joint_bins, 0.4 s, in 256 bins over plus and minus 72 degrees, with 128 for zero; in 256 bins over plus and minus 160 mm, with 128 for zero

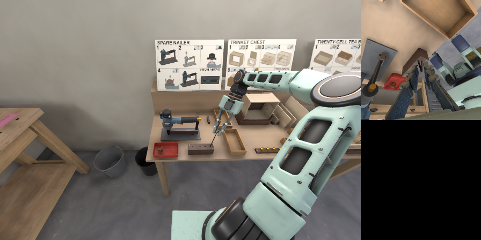R joints 51 53 59 87 -23 86 -131, 457 -56 951, -39 32 -86, -63 -78 -1, 16. Torso joints 331. Base. Camera 2 136 1471, 72 1 -70, 2 -100 0

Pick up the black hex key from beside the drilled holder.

128 128 128 130 128 126 128 30 128 128 128 128
